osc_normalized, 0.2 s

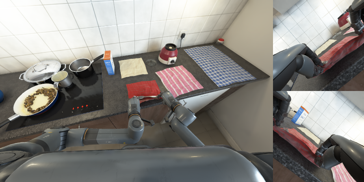R 450 -181 949, 48 17 -86, 82 27 51, 0, tips 17 42 122, 24 55 125, 6 53 124, -13 49 121. L 417 -5 954, 51 4 -86, -85 -7 -52, 0, tips 17 -40 124, 24 -53 125, 6 -51 125, -13 -47 121. Base. Head -2 55. Camera 122 -3 1520, 57 -2 -82, -3 -100 0

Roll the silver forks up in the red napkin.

[0.044, 0.008, 0.020, -0.043, 0.138, -0.001, 1.00, 0.000, 0.000, 0.000, 0.000, 0.000, 0.000, 0.000, 0.000, 0.000, 0.001, -0.011, 0.000, 0.043, 0.003, 0.028, -0.006, 0.137, 0.000, 1.00, 0.000, 0.000, 0.000, 0.000, 0.000, 0.000, 0.000, 0.000, 0.000, 0.000, 0.000, 0.000, 0.000, 0.000, 0.000, 0.000, 0.000]
